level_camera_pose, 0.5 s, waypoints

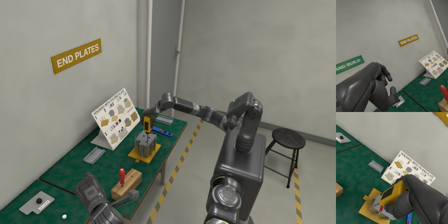R -64 857 1173, -3 100 -4, -93 -2 38, 35, tips 15 22 124, 20 72 125, 4 73 126, -13 67 122, -28 68 109. L -216 691 562, -22 75 62, 59 61 -53, 7, tips 18 -31 106, 18 -63 108, 6 -44 74, -10 -40 66, -21 -39 60. Base. Camera 1138, 4 54 84, 100 -7 0
R484714543497600496407498538035t500500500i500500500m500500500r500500500l500500500 L446673391478575562559561447007t500500500i500500500m500500500r500500500l500500500 B500500500

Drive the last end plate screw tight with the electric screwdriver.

R484717543497600496408498538020t500541483i500474491m500487496r501493498 L446673390478575562559561447007i500501500r500501499
